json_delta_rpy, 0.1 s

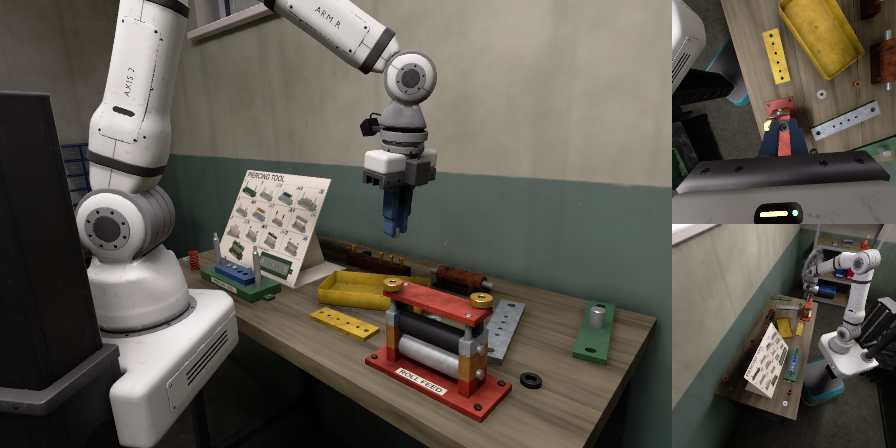R 154 -409 227, 9 11 -99, 74 -67 -1, 14. Base. Camera -495 -453 402, 95 20 -25, 20 -98 -5

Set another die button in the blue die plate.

{"arm": {"position": {"x": 12.2, "y": 20.5, "z": -1.2}, "rotation": {"roll": 0.1, "pitch": 0.0, "yaw": -0.5}, "grip": 0.00}}
